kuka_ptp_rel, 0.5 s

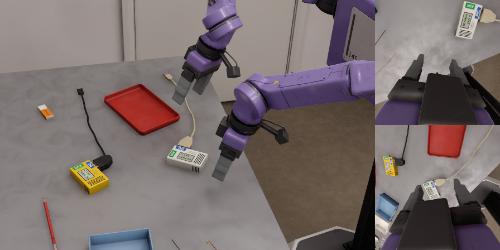R joints 104 43 81 108 46 106 -87, 533 -161 152, 31 -15 -94, -84 -51 -20, 79. L joints 124 21 47 98 -48 -53 27, 538 59 96, 19 -19 -96, -71 -70 0, 67. Torso joints 741. Camera 1067 1011 1012, -33 -73 -60, -92 40 2

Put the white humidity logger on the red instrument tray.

R: PTP_REL {A1 -2.51, A2 -22.61, A3 -7.90, A4 -13.62, A5 -4.00, A6 1.31, A7 -1.34}
L: PTP_REL {A1 5.02, A2 12.68, A3 -3.07, A4 3.96, A5 1.34, A6 -5.39, A7 -7.18}
